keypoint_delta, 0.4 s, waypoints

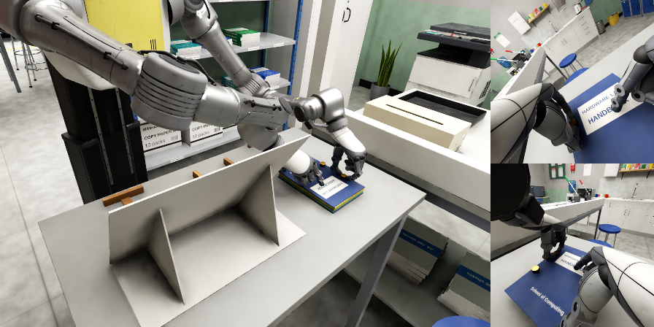R 198 527 757, 29 85 44, 81 2 -58, 75, tips 8 -13 132, 16 110 135, 7 47 81, -11 43 72. L 326 536 766, 3 100 -3, -67 4 74, 6, tips 17 -34 122, 19 -65 124, 7 -47 80, -11 -43 72. Base. Camera 565, 2 55 84, 100 -4 0

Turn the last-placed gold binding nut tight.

R499513501510500491487500508t501507502i496487502m500500500r501500500 L500502499505501497497501506t501489497i501508496m500500495r500500495 B500500500
